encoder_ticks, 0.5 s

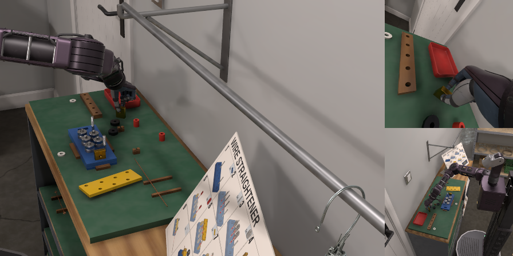R joints 82 29 -113 90 54 -32 44, 543 -23 54, 0 0 -100, 77 64 0, 3, tips 13 29 105, 13 52 105, 5 37 63, -8 34 55, -18 33 50. Torso joints 675. Base. Camera -47 -1505 841, 44 76 -47, 87 -48 3
2983,2381,767,3074,2667,1679,2548,3,13,29,105,13,52,105,5,37,63,-8,34,55,-18,33,50,675,0,0,2048

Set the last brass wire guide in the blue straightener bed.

3003,2393,765,3099,2687,1674,2533,0,14,41,100,15,40,101,5,37,60,-8,34,52,-17,33,48,675,0,0,2048
